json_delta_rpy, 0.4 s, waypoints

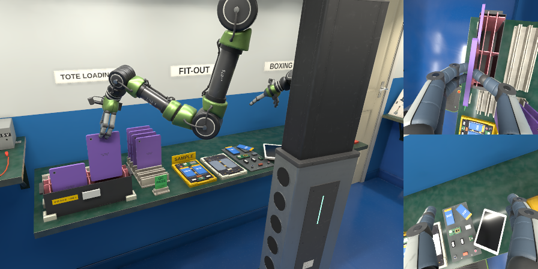R 556 -242 1118, 65 -4 -76, -13 -99 -5, 126, tips 0 -75 146, 12 74 147, -12 74 147. L 321 636 1125, -20 32 -93, 97 16 -15, 2, tips 0 10 144, 12 -10 146, -12 -10 147. Base. Camera -756 679 1542, 86 -36 -37, -37 -93 3

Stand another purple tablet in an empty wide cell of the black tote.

{"right": {"position": {"x": 0.0, "y": -0.2, "z": 0.0}}, "left": {"position": {"x": 0.1, "y": -0.7, "z": -72.8}, "rotation": {"roll": 0.2, "pitch": -0.1, "yaw": 0.0}, "grip": 0.00, "thumb": {"thumb_x": 0.0, "thumb_y": -27.0, "thumb_z": -16.9}, "index": {"index_x": 0.0, "index_y": 23.9, "index_z": -13.0}, "middle": {"middle_x": 0.0, "middle_y": 24.6, "middle_z": -12.8}}, "base": {"forward": 0.0, "left": 0.1, "turn_left": 0.0}}
